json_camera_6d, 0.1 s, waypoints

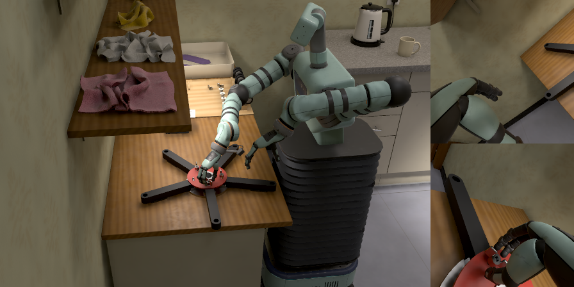R -24 142 1758, -3 88 48, -78 28 -56, 27, tips 13 19 104, 21 58 105, 5 58 105. L 147 56 1428, 0 84 54, 96 -16 24, 81, tips 13 10 103, 18 -89 104, 3 -90 105. Base. Camera 1123, 0 -84 -54
{"right": {"position": [-0.024, 0.142, 1.758], "rotation": [0.626, 0.391, -0.675, -0.779, 0.277, -0.562], "gripper": 0.027, "thumb": [0.013, 0.019, 0.104], "index": [0.021, 0.058, 0.105], "middle": [0.005, 0.058, 0.105]}, "left": {"position": [0.147, 0.056, 1.428], "rotation": [-0.284, -0.512, 0.810, 0.959, -0.155, 0.238], "gripper": 0.081, "thumb": [0.013, 0.010, 0.103], "index": [0.018, -0.089, 0.104], "middle": [0.003, -0.090, 0.105]}, "base": [0.000, 0.000, 0.000]}

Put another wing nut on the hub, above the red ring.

{"right": {"position": [-0.024, 0.133, 1.752], "rotation": [0.631, 0.385, -0.674, -0.775, 0.285, -0.564], "gripper": 0.029, "thumb": [0.013, 0.019, 0.104], "index": [0.020, 0.059, 0.105], "middle": [0.006, 0.060, 0.105]}, "left": {"position": [0.146, 0.056, 1.428], "rotation": [-0.277, -0.520, 0.808, 0.961, -0.148, 0.234], "gripper": 0.081, "thumb": [0.013, 0.010, 0.103], "index": [0.018, -0.089, 0.104], "middle": [0.003, -0.089, 0.105]}, "base": [0.000, 0.001, 0.000]}
